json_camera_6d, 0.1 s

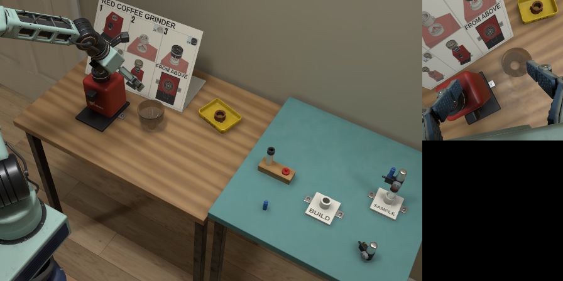R -272 -207 1722, 28 30 91, 71 57 -41, 125. Base. Camera 2177, 4 -65 -76
{"arm": {"position": [-0.272, -0.207, 1.722], "rotation": [0.648, -0.760, 0.053, 0.707, 0.575, -0.412], "gripper": 0.125}, "base": [0.000, 0.000, 0.000]}

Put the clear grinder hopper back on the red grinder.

{"arm": {"position": [-0.256, -0.188, 1.725], "rotation": [0.585, -0.810, -0.027, 0.735, 0.545, -0.404], "gripper": 0.125}, "base": [0.000, 0.000, 0.000]}
